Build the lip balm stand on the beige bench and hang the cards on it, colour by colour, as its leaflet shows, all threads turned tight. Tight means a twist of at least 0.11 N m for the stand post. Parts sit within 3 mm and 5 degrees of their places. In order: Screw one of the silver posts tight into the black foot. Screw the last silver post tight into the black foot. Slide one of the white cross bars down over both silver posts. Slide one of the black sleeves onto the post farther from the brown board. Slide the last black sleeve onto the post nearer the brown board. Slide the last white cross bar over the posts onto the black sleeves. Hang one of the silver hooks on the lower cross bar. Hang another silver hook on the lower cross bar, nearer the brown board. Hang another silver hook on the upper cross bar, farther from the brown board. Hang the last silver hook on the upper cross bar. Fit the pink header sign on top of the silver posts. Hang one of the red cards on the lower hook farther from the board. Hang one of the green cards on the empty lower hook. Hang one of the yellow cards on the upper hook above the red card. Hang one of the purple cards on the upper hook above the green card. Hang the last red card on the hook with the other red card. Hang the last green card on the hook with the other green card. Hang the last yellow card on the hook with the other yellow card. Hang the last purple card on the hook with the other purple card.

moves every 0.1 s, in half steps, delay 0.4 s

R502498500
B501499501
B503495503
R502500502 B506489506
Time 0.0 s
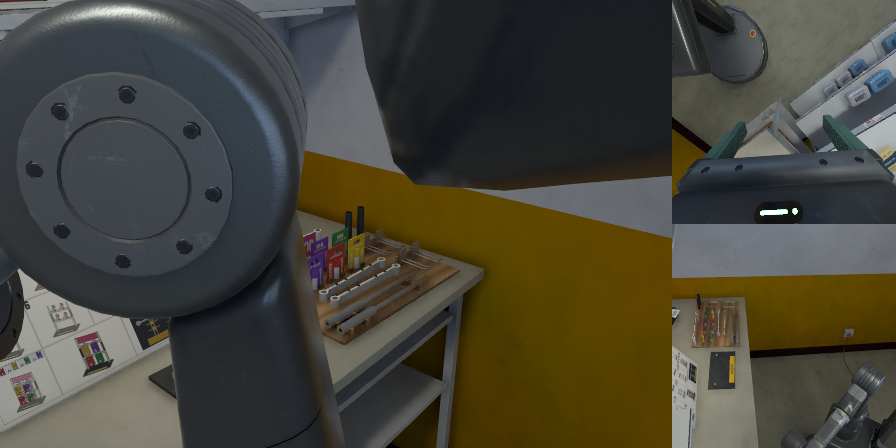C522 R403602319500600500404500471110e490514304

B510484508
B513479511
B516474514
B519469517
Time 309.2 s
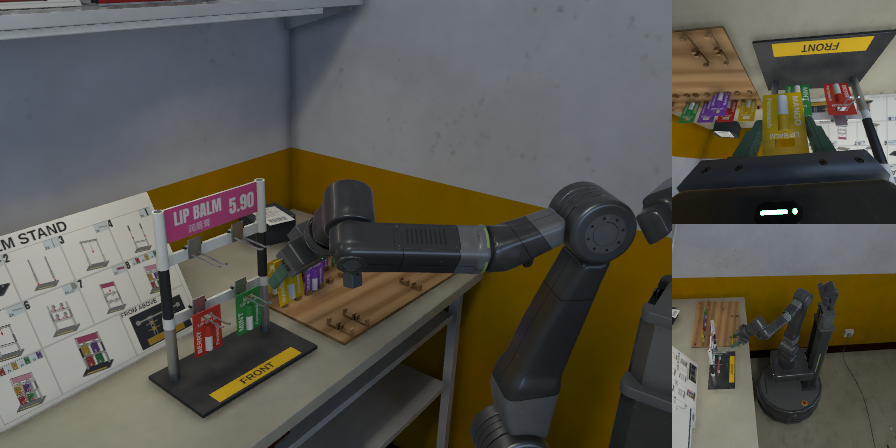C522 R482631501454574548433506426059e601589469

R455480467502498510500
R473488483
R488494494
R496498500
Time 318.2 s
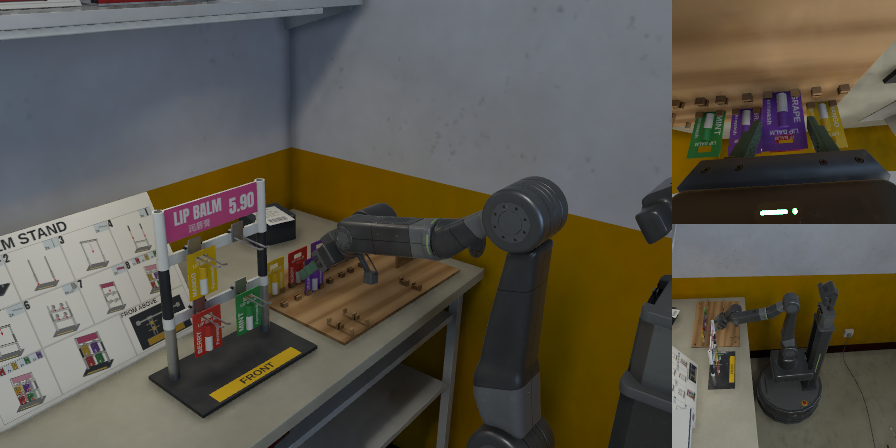C522 R493662570445569548434500425065e578588473

R500498498
hold
hold
hold
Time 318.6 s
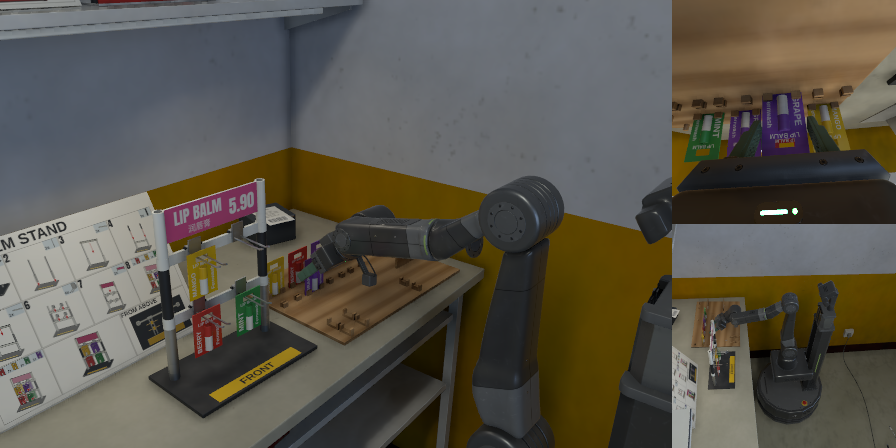C522 R492663570445568548434500425065e576588474

R500500500500500500496
hold
hold
R500500500500500500496
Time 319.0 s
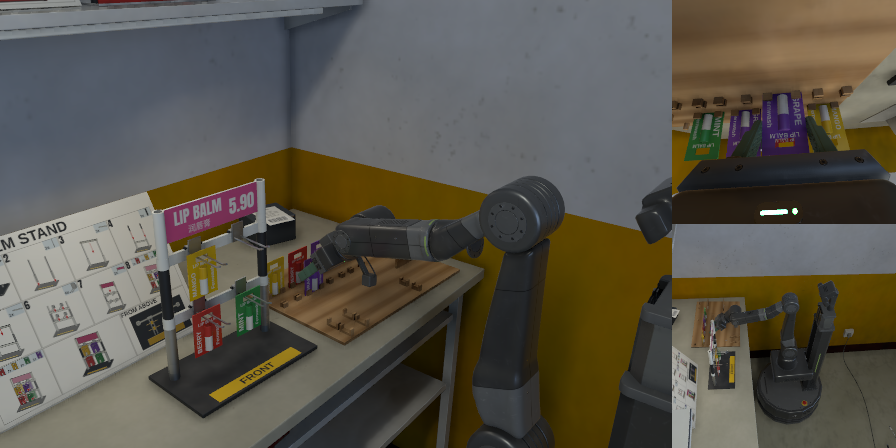C522 R492663570445568549434500425061e577588473

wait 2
R502488498
R502476498
R500460498
R500448490498500500500
R499440464496500496500
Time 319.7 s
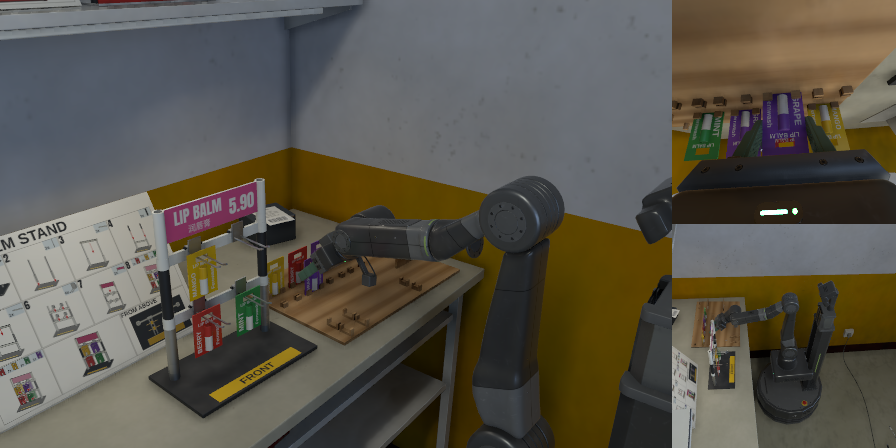C522 R492663570445568549434500425059e576588474

R498442438496500492500
R499450420496500490500
R497464408496500492500
R497472404498500494500
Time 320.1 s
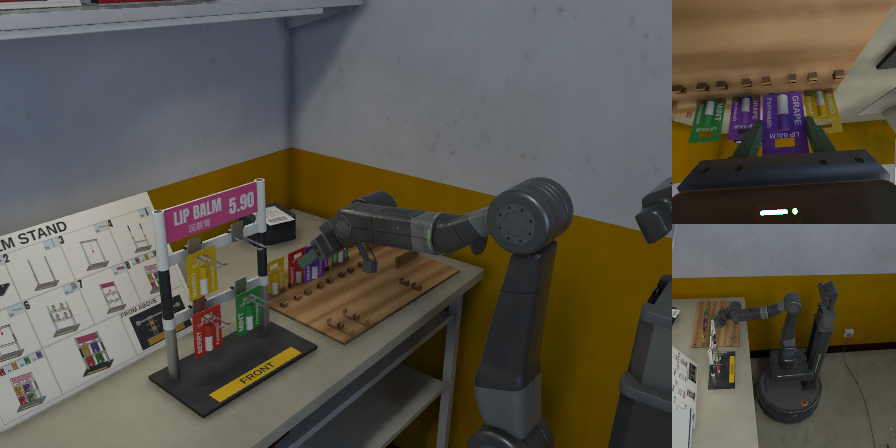C522 R492653568446569548434500425059e579588471

R495476402498502494500
R495480402498502494500
R493482402500500496500
R491482402500500496500
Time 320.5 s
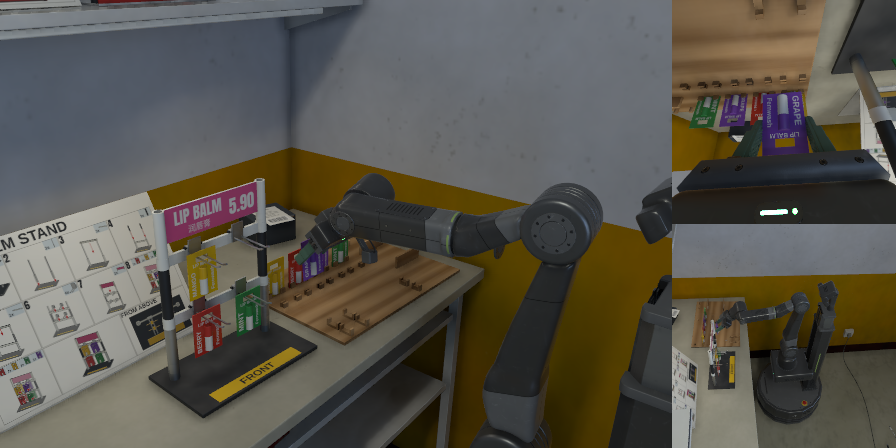C522 R492643550450573547434503425059e589588464

R489478402
R481472405500500502500
R473466411500500504500
R463460421500498508500
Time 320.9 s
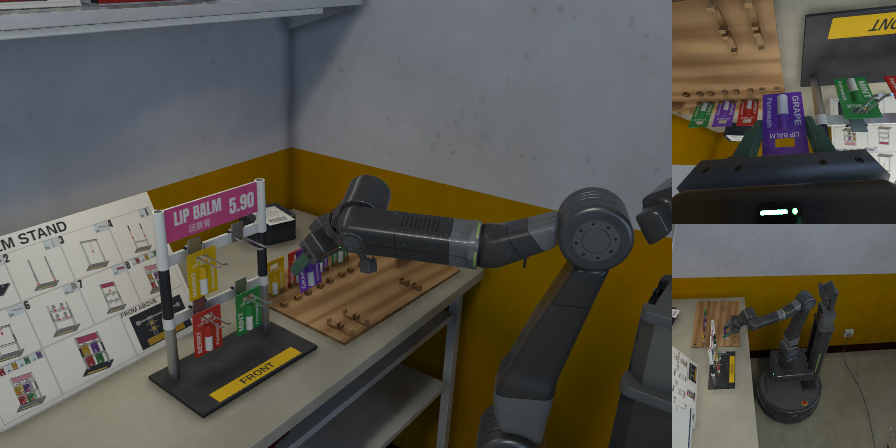C522 R491638528454575548433506426059e600589462

R456456435502496512500
R459460457504496512500
R467468475502496512500
R478480489
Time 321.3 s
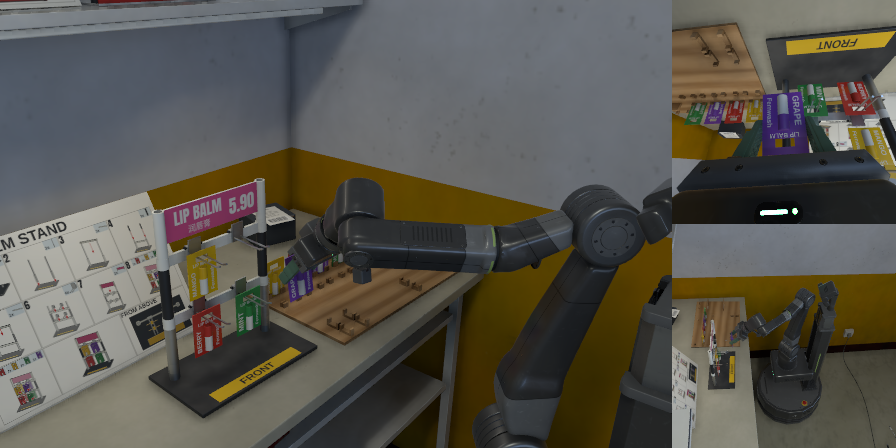C522 R486631508453574549432505427059e605590467

R488490496500498504500
R494496500502500502500
R500498500502500502506
R500500500500500500500
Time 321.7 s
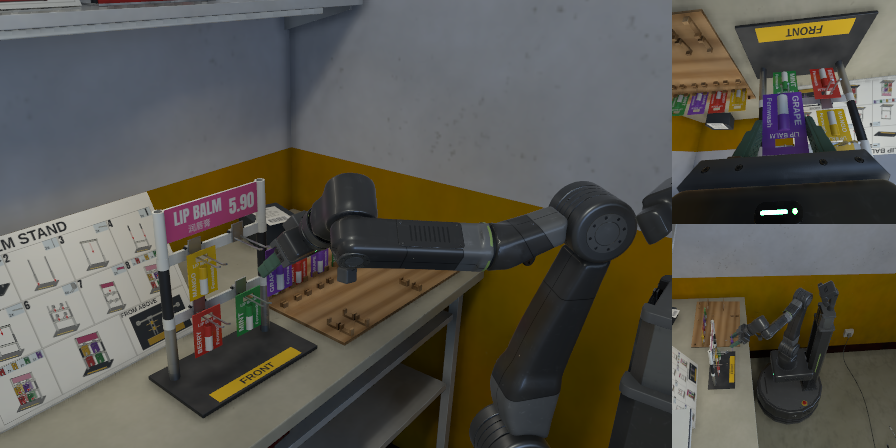C522 R479624499446569548434500425059e602589470

hold
hold
hold
hold
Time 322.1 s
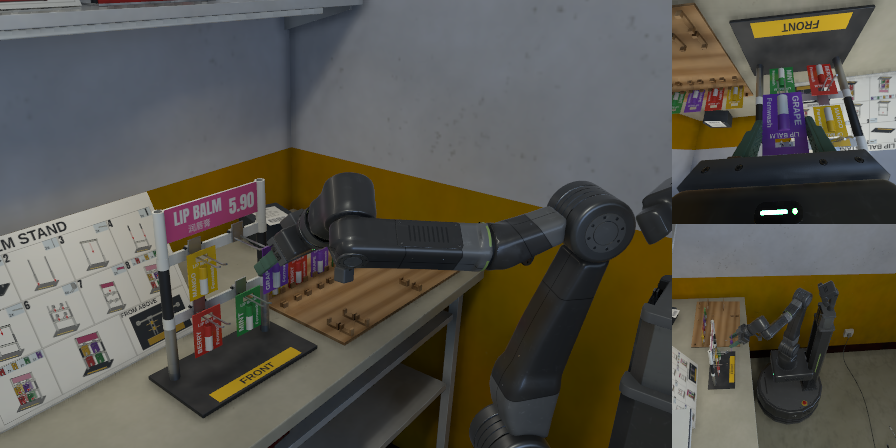C522 R478623499445568549434500425059e601589470

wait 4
R492500510
R481502519
R475504523
R473504525502500500500
R471504527
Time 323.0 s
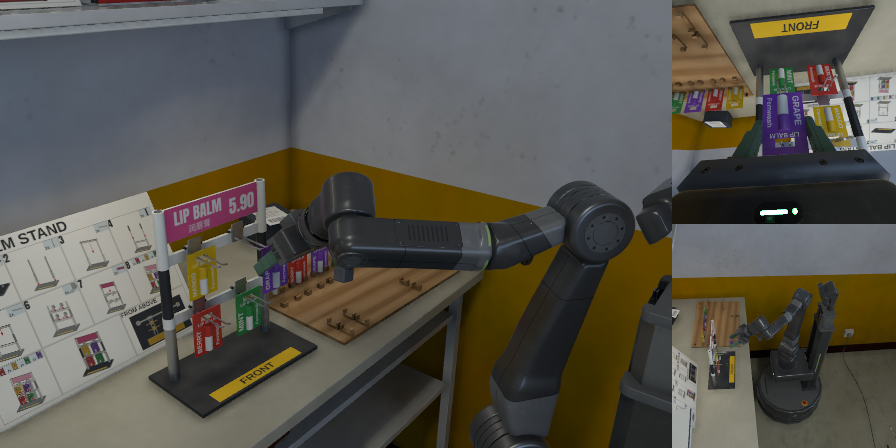C522 R477623499445568549434500425059e601589470

R469502531
R465500533
R465500533
R473502525
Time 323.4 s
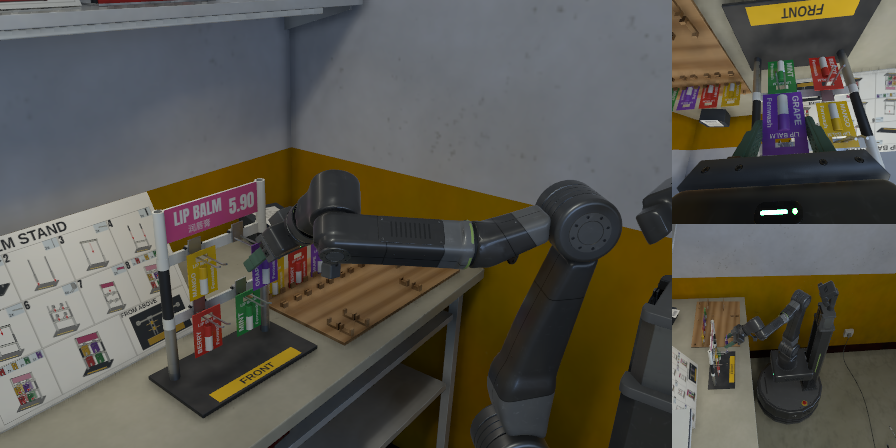C522 R472624504445568549434501425059e596588468

R483502515
hold
R500500502
R500500500
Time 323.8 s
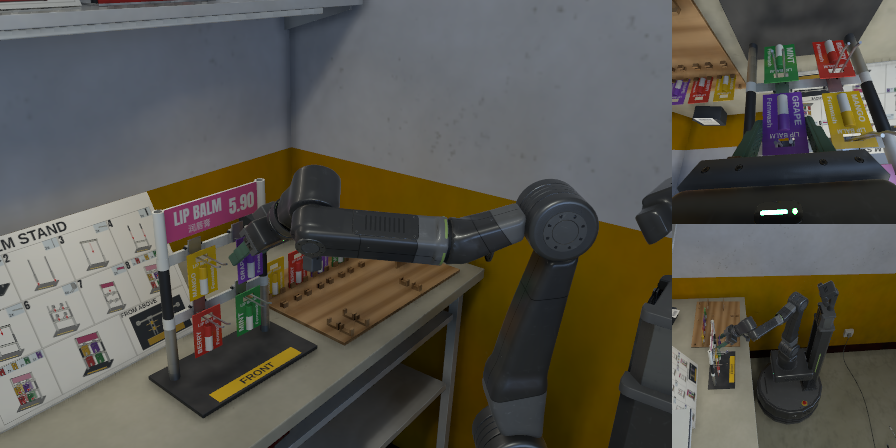C522 R464624511445568549434501425059e587587467

hold
hold
hold
hold
hold
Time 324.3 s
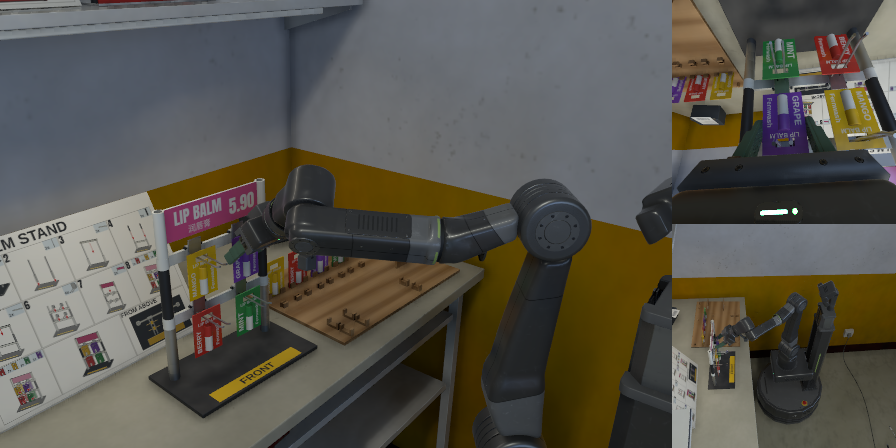C522 R462624513445568549434501425059e585587467

R502500500500500500510
hold
hold
R500498500
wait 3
R508492494
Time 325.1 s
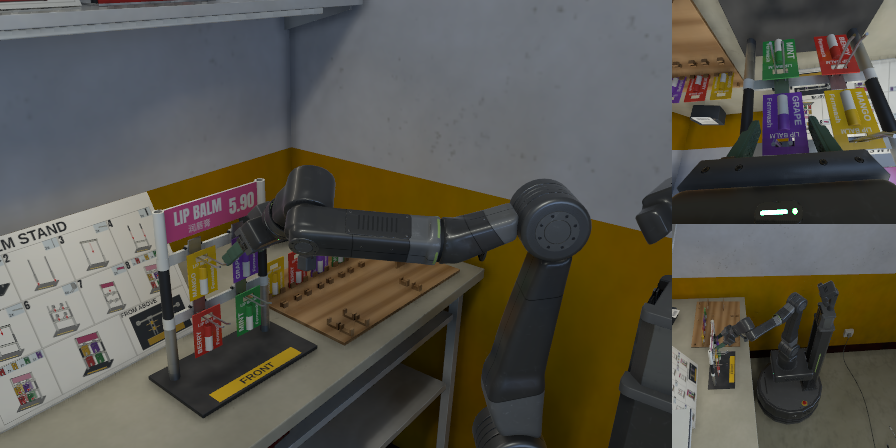C522 R463625512445568549434501425069e585587467

R519482485
R537476469
R551478456
R560486450
R561498458500500500496
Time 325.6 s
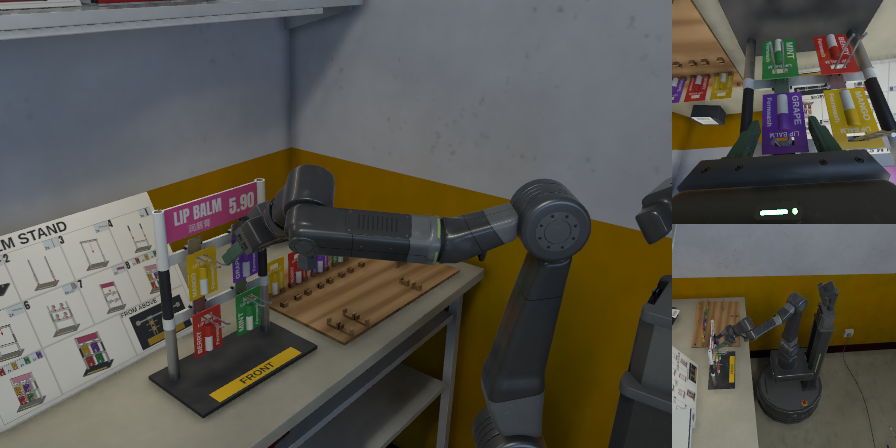C522 R463624512445568549434501425069e585587467

R556516490498502496500
R549530526496504494500
R538540559496504492500
R529544581498504490500
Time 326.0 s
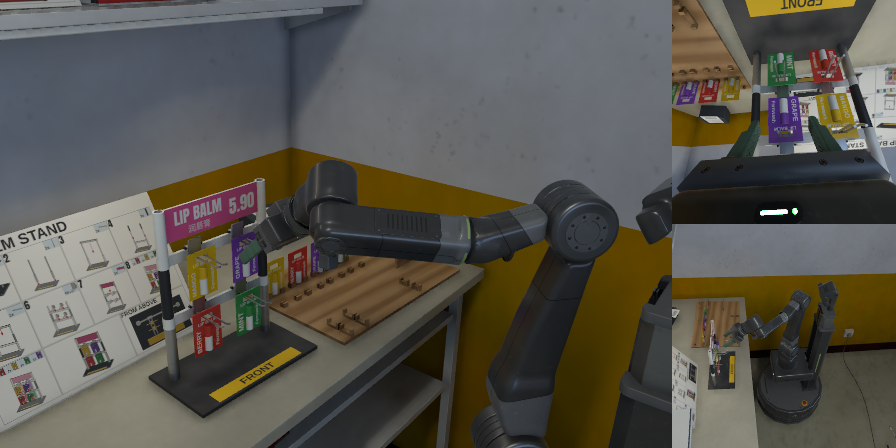C522 R473620503445567549434501425069e596588468

R521546591498506490500
R517544593498506490500
R513542594498504492500
R511542596498502494500
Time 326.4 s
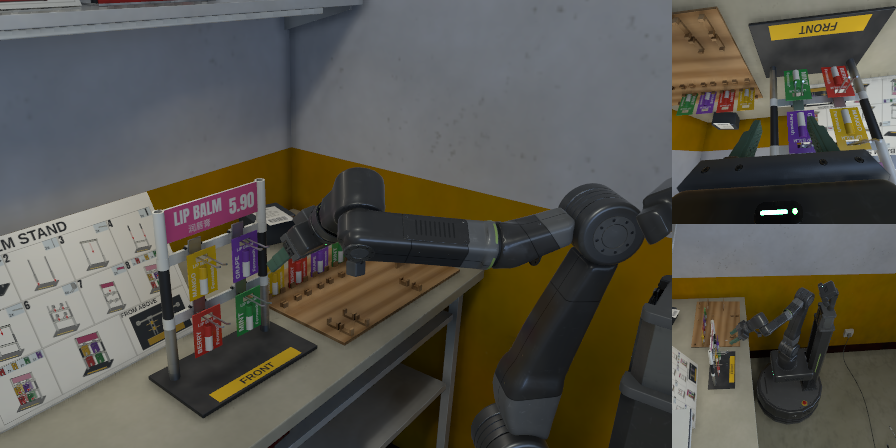C522 R484625507448570549432502426065e605590468

R511540596498502498500
R509538596
R505534598500498506500
R503530598500496510500
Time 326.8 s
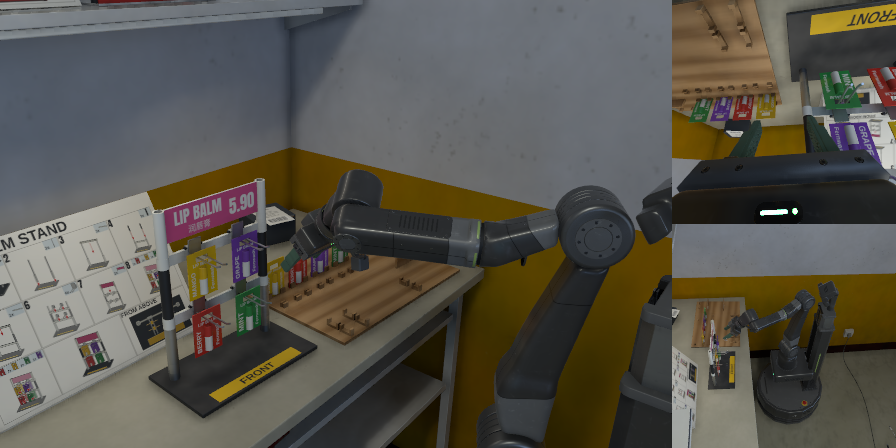C522 R488635528455574550430505428065e599589464

R503526596504494512500
R501526590506494510500
R502520572506496508500
R502514552504496506500
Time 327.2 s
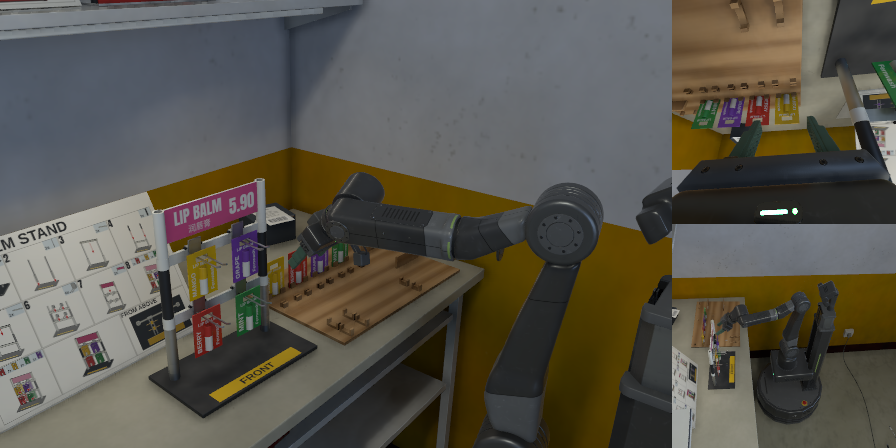C522 R490644549454575548431504428065e589588465

R501506530504498504500
R500504514
hold
hold
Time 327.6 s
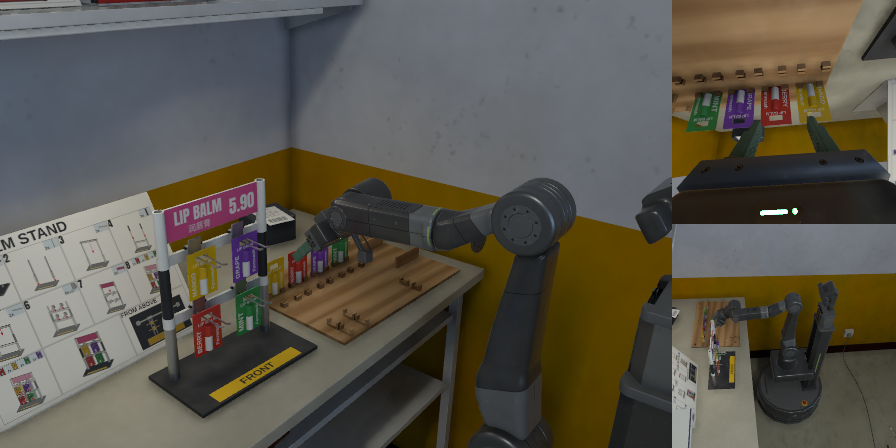C522 R490649568447570548433500425065e579588471

R500498500
hold
hold
hold
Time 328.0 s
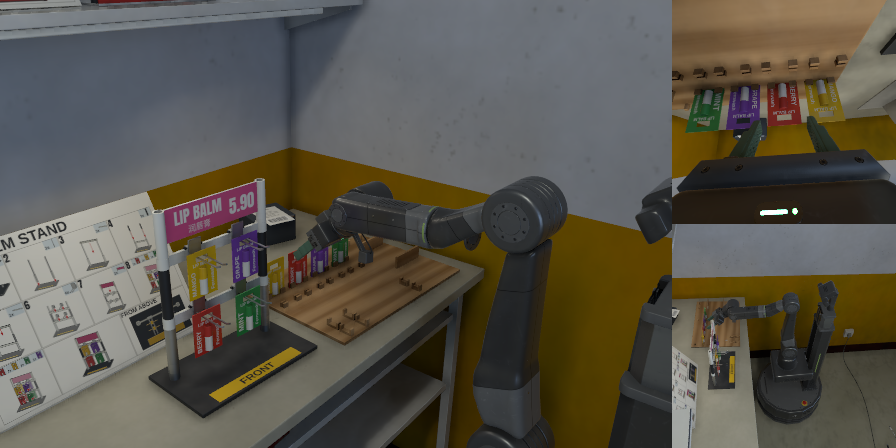C522 R490651572445568548434500425065e577588473

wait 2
R496506504
R490516508
R483528515
R479536519
R479536519
R479534515
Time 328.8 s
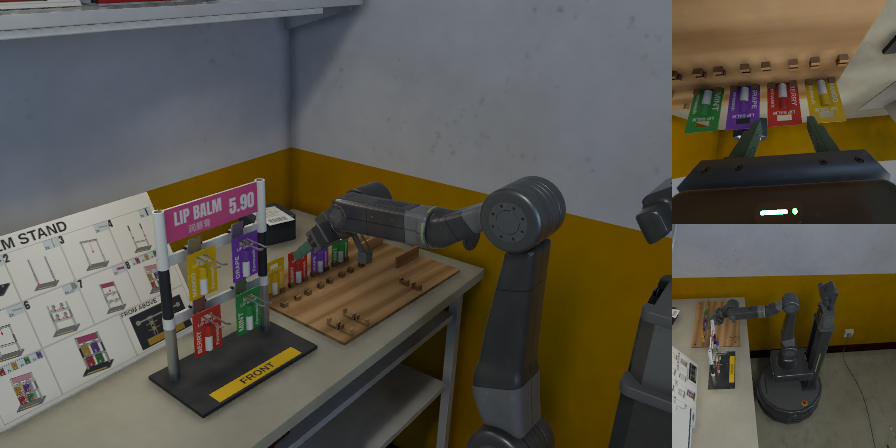C522 R489652573445568548434500425065e577588473

R484526513
R490518510
R496508504
R500502500
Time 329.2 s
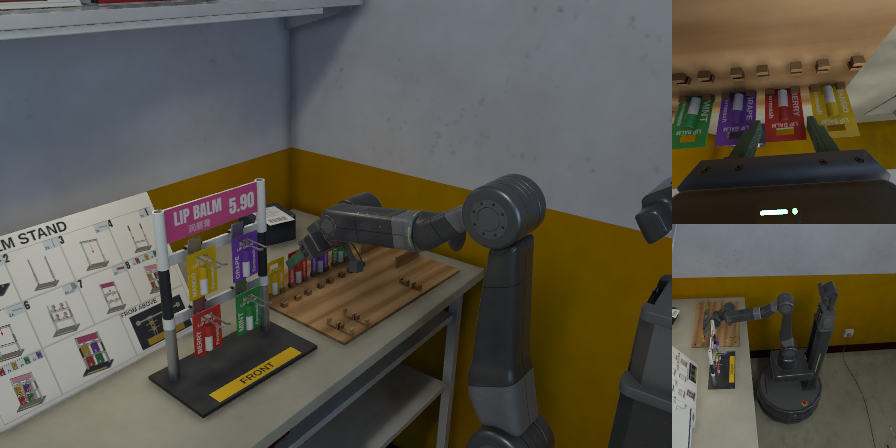C522 R485659577445568548434500425065e571589478

hold
R500498500500500502496
R500498500
hold
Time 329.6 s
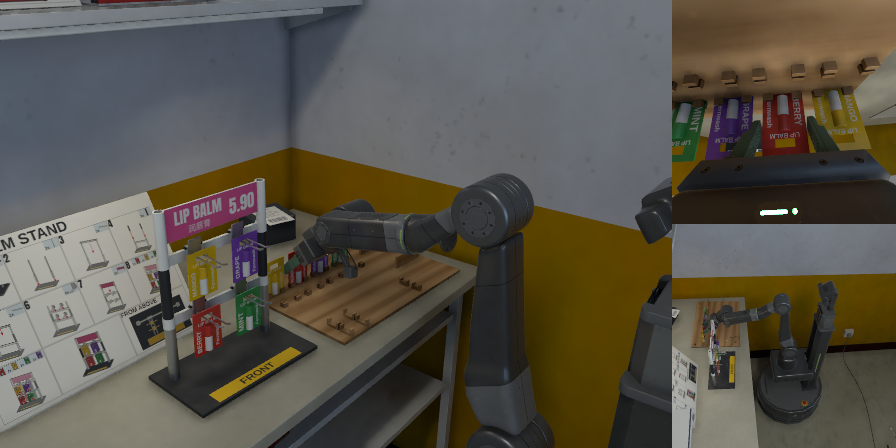C522 R483663579445568548434500425065e568590482

hold
R502498498500500500496
hold
hold
hold
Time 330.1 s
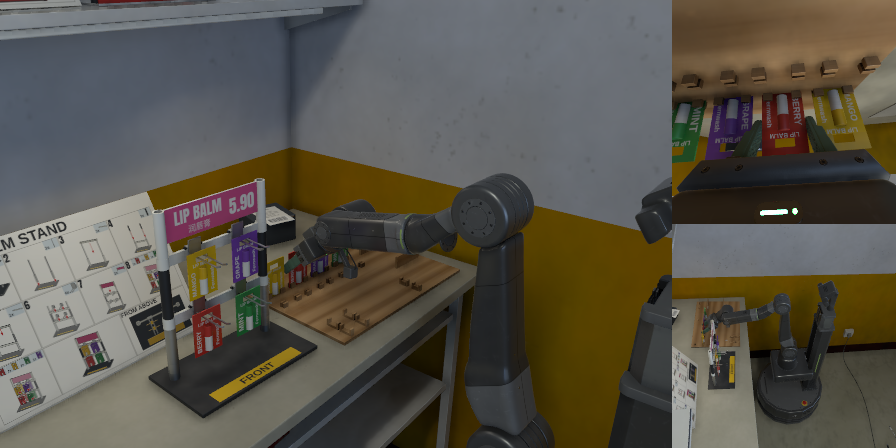C522 R483663579445568548434500425061e568590482

R500500498500500500496
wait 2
R500488500
R502472500
R502452498
R502436496502500500500
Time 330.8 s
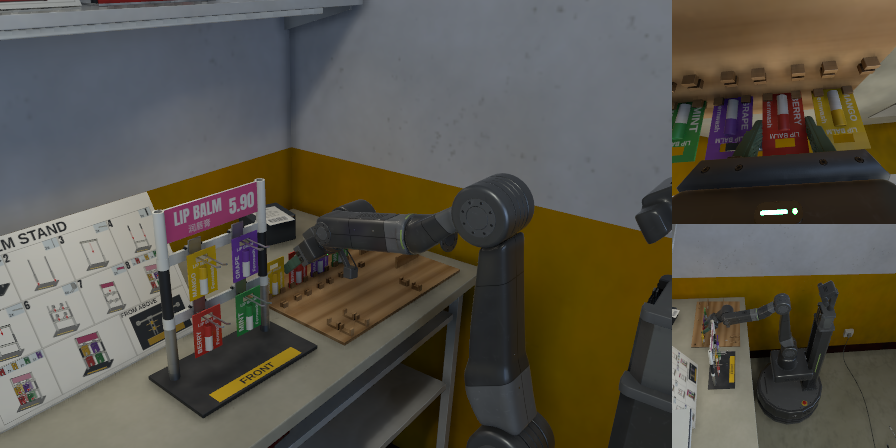C522 R483663579445568548434500425059e568589482

R504416494
R508400492502502500500
R510398486504502500500
R509404478504502498500
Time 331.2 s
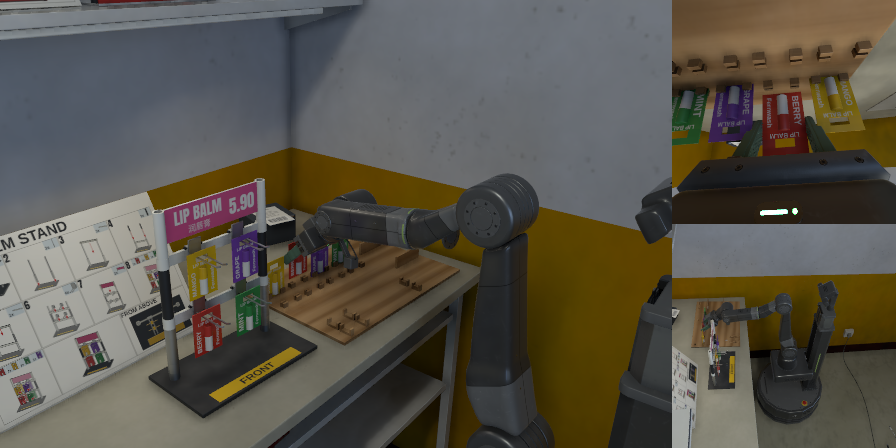C522 R483655579445568548434500425059e569589480

R510426452500502498500
R510450424498502498500
R509476404498502498500
R507496396496500496500
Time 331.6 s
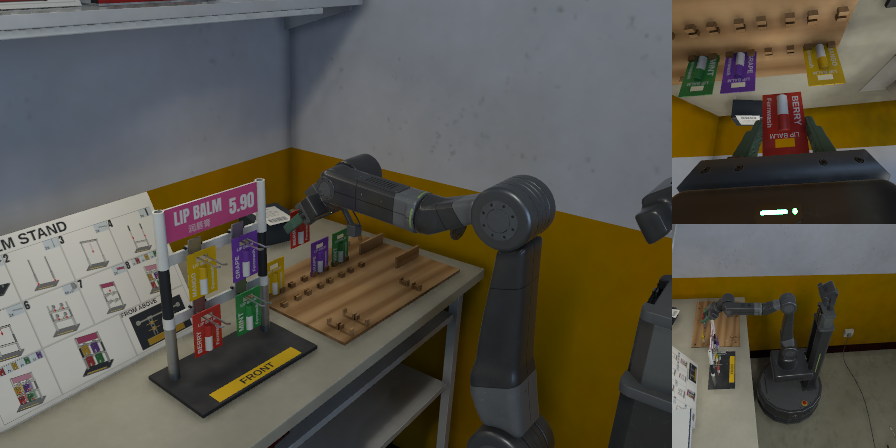C522 R484634576445567550433502426059e574588476

R505510394494500496500
R505518394494500496500
R505526394494500496500
R503530396492500496500
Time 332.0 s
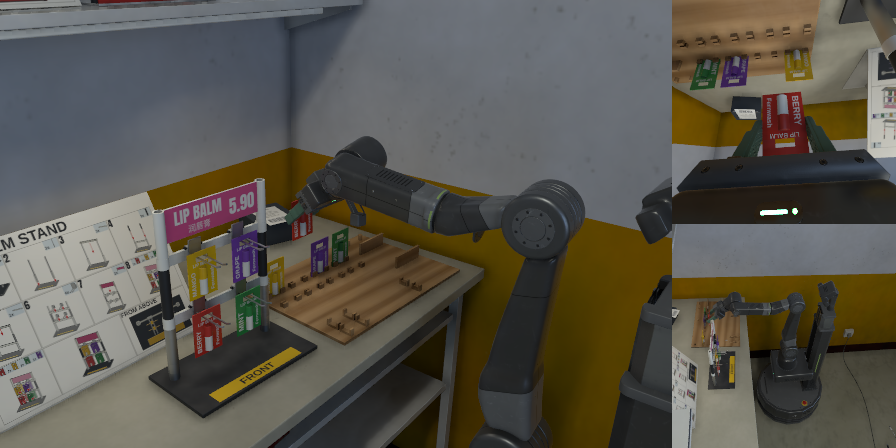C522 R486625559448568551432502427059e583587468

R499530398492500496500
R497532398
R493534398494498498500
R487536398
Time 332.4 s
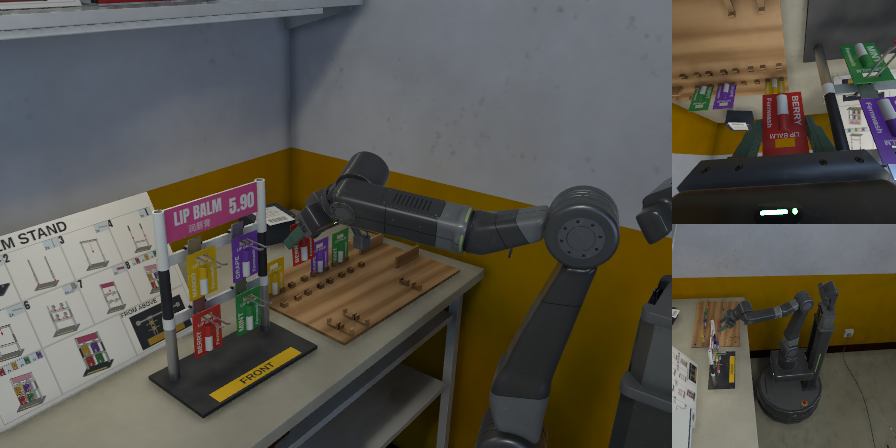C522 R488629536450572548432502427059e596588463

R477538401
R467538405
R455540411500498502500
R443538418502498504500
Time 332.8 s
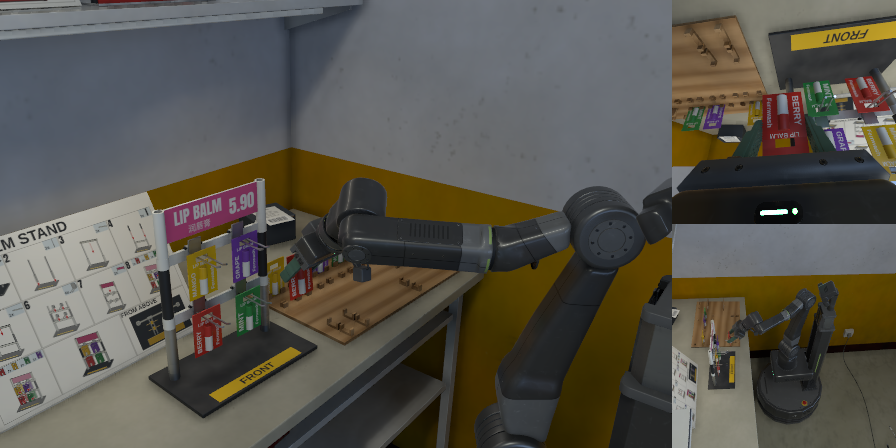C522 R487636513452575546432500427059e604589465

R432536432504496506500
R426534446506496506500
R433528462506496506500
R447520478504498506500
